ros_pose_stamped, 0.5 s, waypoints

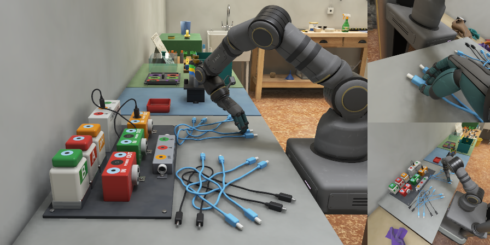R 292 -206 20, -33 -14 -93, -39 92 0, 10, tips 14 30 103, 18 52 104, 3 54 104. Base. Camera 476 863 415, 0 -94 -33, -100 0 0
pose: {position: {x: 0.2923, y: -0.2058, z: 0.0200}, orientation: {x: 0.195, y: -0.963, z: 0.036, w: 0.180}}
gripper: {position: 0.0101}
thumb: {thumb_x: 0.0136, thumb_y: 0.0301, thumb_z: 0.1027}
index: {index_x: 0.0179, index_y: 0.0516, index_z: 0.1039}
middle: {middle_x: 0.0032, middle_y: 0.0541, middle_z: 0.1042}
base: {forward: 0.0000, left: 0.0000, turn_left: 0.000}

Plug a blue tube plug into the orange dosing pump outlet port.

pose: {position: {x: 0.2915, y: -0.2054, z: 0.0144}, orientation: {x: 0.195, y: -0.964, z: 0.037, w: 0.179}}
gripper: {position: 0.0214}
thumb: {thumb_x: 0.0126, thumb_y: 0.0226, thumb_z: 0.1046}
index: {index_x: 0.0178, index_y: 0.0562, index_z: 0.1049}
middle: {middle_x: 0.0038, middle_y: 0.0576, middle_z: 0.1060}
base: {forward: 0.0005, left: 0.0003, turn_left: 0.000}
